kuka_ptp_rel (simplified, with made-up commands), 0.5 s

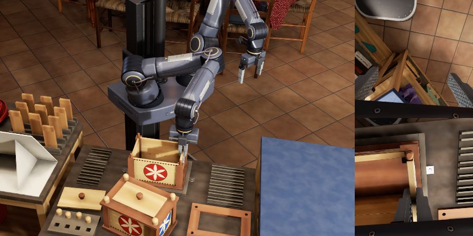R joints -49 91 -101 110 -102 -83 167, 433 -231 147, 0 0 -100, 75 66 0, 7. L joints -6 1 -1 120 -22 63 16, 332 241 282, 0 0 -100, 0 100 0, 110. Torso joints 478. Base. Camera 1396 -1118 1350, -59 52 -62, 63 77 4

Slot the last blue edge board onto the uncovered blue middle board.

R: PTP_REL {A1 0.59, A2 1.05, A3 1.95, A4 0.04, A5 1.57, A6 1.53, A7 -0.20}
R: GRIP(0.0)
